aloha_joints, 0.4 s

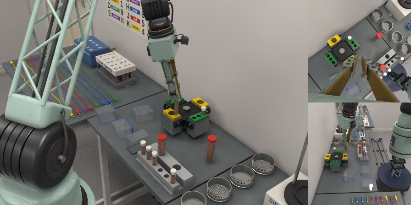R joints -31 33 121 -31 28 -75, 625 268 217, 15 -19 -97, -72 -69 2, 18. Torso joints 155. Camera -90 -620 913, 48 69 -54, 82 -57 1
[-0.548, 0.569, 2.111, -0.533, 0.491, -1.315, 0.10, 0.155]

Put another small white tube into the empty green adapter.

[-0.556, 0.617, 1.983, -0.462, 0.418, -1.886, 0.05, 0.155]
